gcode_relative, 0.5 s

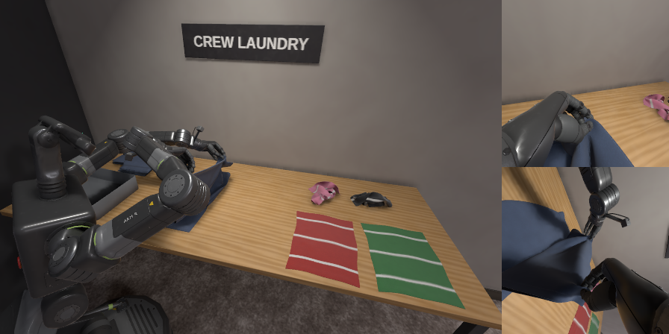R 460 -78 261, 31 -46 -83, 82 57 0, 0, tips 13 46 121, 17 60 126, 4 57 125, -12 51 122, -28 52 109. L 738 75 177, 35 -62 -70, -87 -49 0, 0, tips 19 -45 122, 25 -58 126, 5 -54 125, -13 -49 121, -27 -51 110. Base. Camera 122 -802 733, 59 63 -50, 74 -68 2

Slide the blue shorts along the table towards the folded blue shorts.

T1 G91 G1 X14.9 Y-24.6 Z17.7 A-0.4 B-0.9 C-1.0 S0.0
T2 G91 G1 X9.9 Y-17.3 Z10.9 A0.5 B0.7 C-0.1 S0.0
